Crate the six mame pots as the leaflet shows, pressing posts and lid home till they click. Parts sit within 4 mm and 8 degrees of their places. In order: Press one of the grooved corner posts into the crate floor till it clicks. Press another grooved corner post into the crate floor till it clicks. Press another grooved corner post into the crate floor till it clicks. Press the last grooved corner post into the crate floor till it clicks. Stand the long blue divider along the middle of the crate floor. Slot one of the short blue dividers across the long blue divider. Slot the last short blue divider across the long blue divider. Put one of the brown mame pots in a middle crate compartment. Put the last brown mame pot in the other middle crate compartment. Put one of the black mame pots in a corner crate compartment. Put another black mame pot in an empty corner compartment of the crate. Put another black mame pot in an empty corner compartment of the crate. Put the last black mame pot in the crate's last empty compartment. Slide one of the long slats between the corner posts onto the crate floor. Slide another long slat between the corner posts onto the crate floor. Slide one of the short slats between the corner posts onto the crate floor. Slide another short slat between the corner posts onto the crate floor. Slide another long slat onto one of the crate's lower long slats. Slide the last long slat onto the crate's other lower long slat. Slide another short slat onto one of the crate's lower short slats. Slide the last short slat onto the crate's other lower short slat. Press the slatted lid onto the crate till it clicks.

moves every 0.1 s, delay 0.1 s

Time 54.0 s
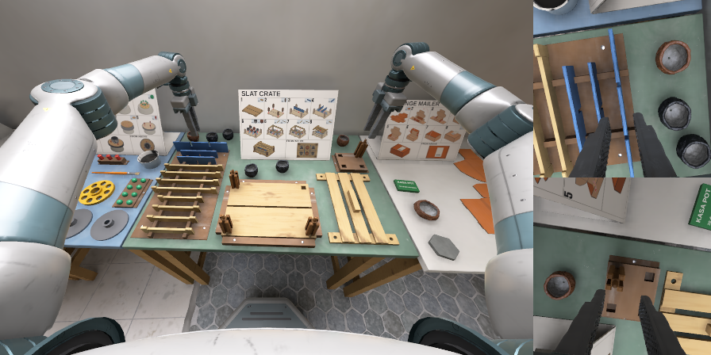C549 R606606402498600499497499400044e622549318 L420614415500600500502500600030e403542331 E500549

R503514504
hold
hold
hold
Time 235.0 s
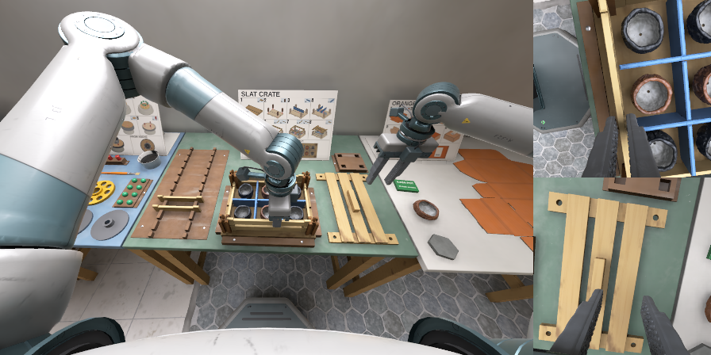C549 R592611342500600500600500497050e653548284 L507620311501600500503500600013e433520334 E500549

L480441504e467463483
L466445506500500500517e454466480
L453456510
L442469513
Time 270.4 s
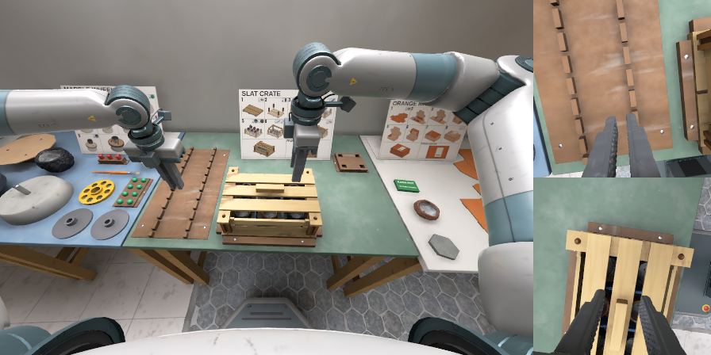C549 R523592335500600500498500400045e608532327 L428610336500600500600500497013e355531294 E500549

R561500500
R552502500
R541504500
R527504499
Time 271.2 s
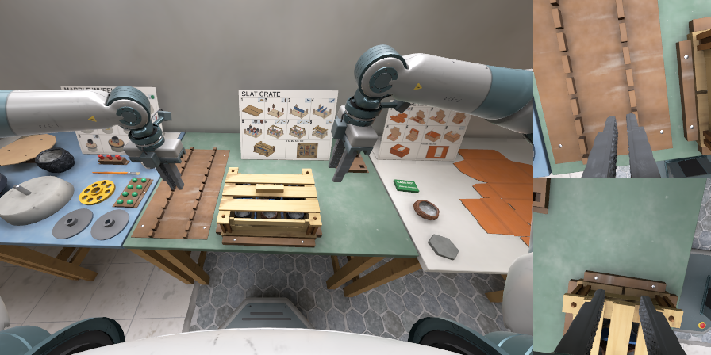C549 R550593335500600500498500400045e631536312 L428611336500600500600500497013e355531294 E500549

hold
hold
hold
hold
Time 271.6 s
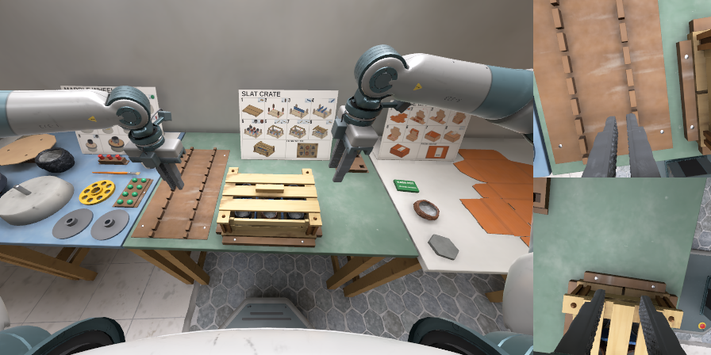C549 R550593335500600500498500400045e631536312 L428611336500600500600500497013e355531294 E500549

hold
hold
hold
hold
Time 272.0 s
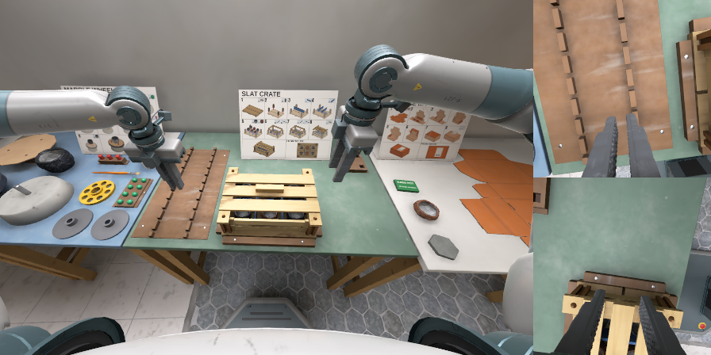C549 R550593335500600500498500400045e631536312 L428611336500600500600500497013e355531294 E500549

done
